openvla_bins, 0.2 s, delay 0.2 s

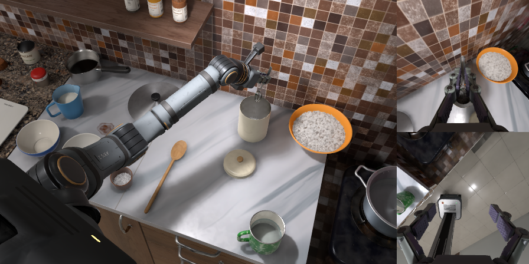R 444 377 804, 3 59 81, 41 73 -55, 106. L 204 -170 1240, 60 -2 80, 64 61 -47, 7. Camera 1179, -3 -59 -81

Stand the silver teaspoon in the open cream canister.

128 128 128 128 128 128 255 129 136 139 128 130 127 17
